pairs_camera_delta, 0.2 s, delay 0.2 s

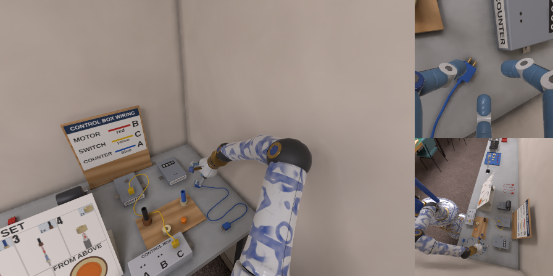R -47 179 950, -47 49 73, 11 -79 60, 44, tips 0 -30 147, 26 15 146, -26 15 146. Base. Head -33 35. Camera 1547, 0 -82 -57

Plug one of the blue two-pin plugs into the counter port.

position x=+1 y=+30 z=+19 rotation rx=+1.0 ry=-0.6 rz=+4.6 grip=+1 thumb thumb_x=+0 thumb_y=+0 thumb_z=+0 index index_x=+0 index_y=+0 index_z=+0 middle middle_x=+0 middle_y=+0 middle_z=+0 | base forward=+0 left=+0 turn_left=+0.0
